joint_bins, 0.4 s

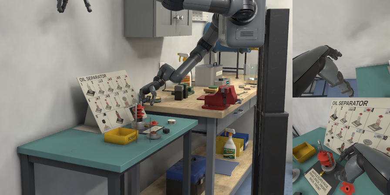R joints 15 55 -62 105 6 -24 103, 504 -105 117, -2 61 -80, 99 -11 -11, 18, tips 17 23 123, 26 70 124, 6 44 74, -13 40 66. L joints 85 39 -43 55 55 -82 27, 798 216 580, 0 2 -100, -100 -1 0, 96, tips 17 13 122, 29 -106 123, 6 -107 125, -18 -107 121. Torso joints 890. Base. Camera 445 1897 502, 3 -98 -17, -100 -3 0

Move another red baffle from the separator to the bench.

153 108 118 118 138 110 128 47 128 128 128 128 128 128 128 128 129 128 128 128 127 128 128 128 128 128 128 255 128 128 128 128 128 128 128 128 128 128 128 128 129 128 128 128
